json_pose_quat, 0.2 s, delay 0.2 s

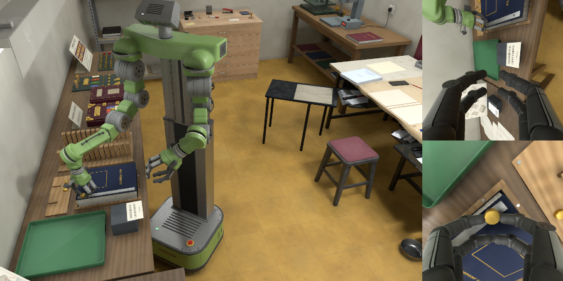R 523 -199 46, -5 0 -100, 1 -100 0, 19, tips 18 -18 131, 18 18 131, -18 8 127, -18 -8 127. L 472 185 278, 46 -59 -67, -41 52 -75, 20, tips 18 18 147, 18 -18 146, -18 -18 146, -18 18 147. Base. Camera 1285 895 1208, -72 -38 -58, -46 89 -1
{"right": {"position": [0.523, -0.199, 0.046], "rotation": [0.002, -1.000, -0.006, 0.025], "gripper": 0.019, "thumb": [0.018, -0.018, 0.131], "index": [0.018, 0.018, 0.131], "middle": [-0.018, 0.008, 0.127], "ring": [-0.018, -0.008, 0.127]}, "left": {"position": [0.472, 0.185, 0.278], "rotation": [0.132, -0.298, 0.863, -0.386], "gripper": 0.020, "thumb": [0.018, 0.018, 0.147], "index": [0.018, -0.018, 0.146], "middle": [-0.018, -0.018, 0.146], "ring": [-0.018, 0.018, 0.147]}, "base": [0.000, 0.000, 0.000]}

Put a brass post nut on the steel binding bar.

{"right": {"position": [0.524, -0.200, 0.047], "rotation": [0.001, -0.999, -0.021, 0.027], "gripper": 0.021, "thumb": [0.018, -0.019, 0.131], "index": [0.018, 0.019, 0.131], "middle": [-0.018, 0.010, 0.127], "ring": [-0.018, -0.010, 0.127]}, "left": {"index": [0.018, -0.018, 0.147], "middle": [-0.018, -0.018, 0.147]}}
